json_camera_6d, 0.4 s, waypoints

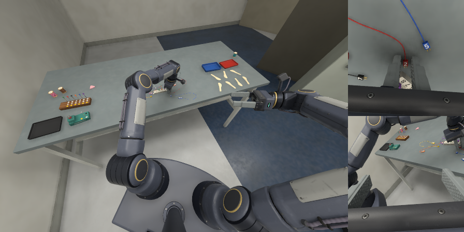R 266 -76 506, -93 -9 34, 35 -46 82, 110. L -38 -194 916, -15 50 85, -44 74 -51, 15. Camera 1520, 0 -56 -83
{"right": {"position": [0.266, -0.076, 0.506], "rotation": [-0.081, -0.883, -0.463, 0.345, -0.460, 0.818], "gripper": 0.110}, "left": {"position": [-0.038, -0.194, 0.916], "rotation": [0.885, 0.453, -0.108, -0.441, 0.740, -0.508], "gripper": 0.015}}

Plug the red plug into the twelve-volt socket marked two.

{"right": {"position": [0.266, -0.076, 0.506], "rotation": [-0.081, -0.882, -0.464, 0.346, -0.461, 0.817], "gripper": 0.110}, "left": {"position": [-0.034, -0.193, 0.914], "rotation": [0.751, 0.598, 0.280, -0.407, 0.753, -0.517], "gripper": 0.015}}
